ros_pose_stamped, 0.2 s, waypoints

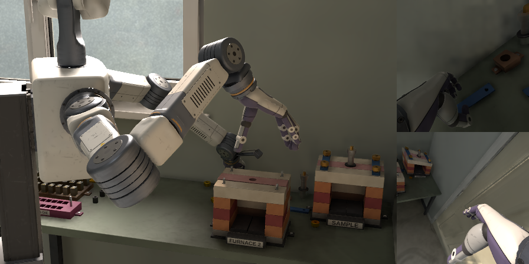R 420 -381 491, 0 0 -100, 100 0 0, 96, tips 15 -12 123, 21 106 124, 4 106 125, -13 107 122, -28 104 102. L 653 426 42, 0 0 -100, -52 -86 0, 23, tips 16 -21 107, 16 -74 108, 6 -44 74, -10 -40 66, -22 -39 60. Base. Camera -41 -1502 896, 26 92 -30, 96 -27 0
right_pose: {position: {x: 0.4202, y: -0.3810, z: 0.4911}, orientation: {x: -0.708, y: -0.707, z: 0.000, w: 0.001}}
right_gripper: {position: 0.0960}
right_thumb: {thumb_x: 0.0150, thumb_y: -0.0120, thumb_z: 0.1231}
right_index: {index_x: 0.0211, index_y: 0.1057, index_z: 0.1242}
right_middle: {middle_x: 0.0040, middle_y: 0.1063, middle_z: 0.1253}
right_ring: {ring_x: -0.0125, ring_y: 0.1067, ring_z: 0.1216}
right_little: {little_x: -0.0281, little_y: 0.1044, little_z: 0.1022}
left_pose: {position: {x: 0.6534, y: 0.4265, z: 0.0420}, orientation: {x: -0.964, y: 0.267, z: 0.000, w: 0.001}}
left_gripper: {position: 0.0232}
left_thumb: {thumb_x: 0.0164, thumb_y: -0.0206, thumb_z: 0.1067}
left_index: {index_x: 0.0164, index_y: -0.0738, index_z: 0.1076}
left_middle: {middle_x: 0.0063, middle_y: -0.0437, middle_z: 0.0743}
left_ring: {ring_x: -0.0101, ring_y: -0.0402, ring_z: 0.0662}
left_little: {little_x: -0.0215, little_y: -0.0390, little_z: 0.0596}
base: {forward: 0.0000, left: 0.0000, turn_left: 0.000}

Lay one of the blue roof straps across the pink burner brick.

right_pose: {position: {x: 0.4200, y: -0.3809, z: 0.4910}, orientation: {x: -0.707, y: -0.707, z: 0.000, w: 0.001}}
right_thumb: {thumb_x: 0.0149, thumb_y: -0.0120, thumb_z: 0.1231}
left_pose: {position: {x: 0.6552, y: 0.4248, z: 0.0327}, orientation: {x: -0.967, y: 0.256, z: 0.000, w: 0.001}}
left_gripper: {position: 0.0198}
left_thumb: {thumb_x: 0.0164, thumb_y: -0.0231, thumb_z: 0.1061}
left_index: {index_x: 0.0169, index_y: -0.0702, index_z: 0.1071}
left_middle: {middle_x: 0.0063, middle_y: -0.0437, middle_z: 0.0738}
left_ring: {ring_x: -0.0101, ring_y: -0.0402, ring_z: 0.0657}
left_little: {little_x: -0.0214, little_y: -0.0391, little_z: 0.0591}
